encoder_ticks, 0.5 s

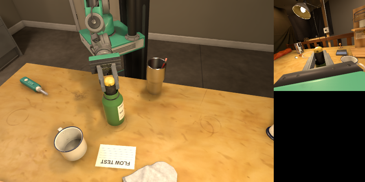R joints -65 -10 57 97 -11 -53 -9, 278 578 927, 31 95 -2, 95 -31 0, 32. Torso joints 388. Camera 410 950 1300, -37 -59 -72, -84 54 -1
1306,1929,2701,3156,1924,1449,1949,32,388

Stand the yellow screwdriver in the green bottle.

1306,1929,2701,3155,1924,1449,1950,58,388
